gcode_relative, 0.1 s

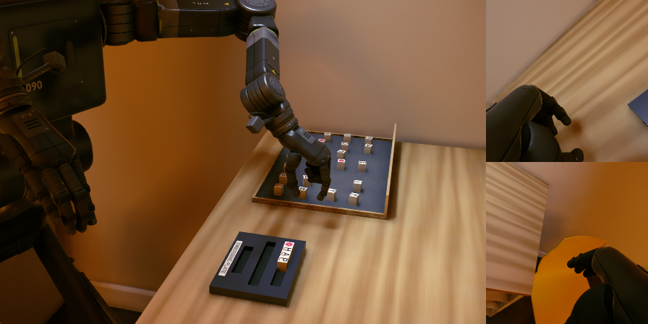R 413 -251 245, 0 0 -100, 100 0 0, 96, tips 15 -12 123, 21 106 124, 4 106 125, -13 107 122, -28 104 102. L 508 274 79, 1 1 -100, -96 -27 -2, 21, tips 15 -22 124, 16 -72 126, 6 -44 74, -10 -41 65, -22 -39 59. Base. Camera 1027 -663 619, -54 74 -41, 81 59 0

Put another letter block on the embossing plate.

T1 G91 G1 X-0.3 Y0.1 Z0.1
T2 G91 G1 X-6.7 Y23.4 Z0.5 A-0.3 B0.2 C-0.7 S20.8
